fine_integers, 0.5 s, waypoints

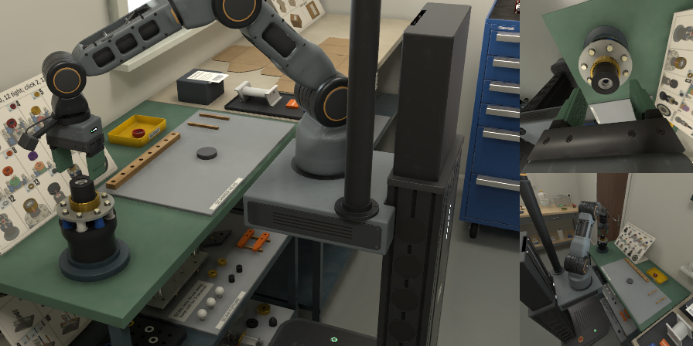R 430 388 1041, 0 0 -100, 100 -4 0, 68. Base. Camera -353 1289 1626, 36 -80 -47, -92 -40 -3
42976,38779,104058,22589,21771,-24,6801,0,0,0

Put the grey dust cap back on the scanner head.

42894,29154,108044,23321,21001,53,7401,3,0,-5
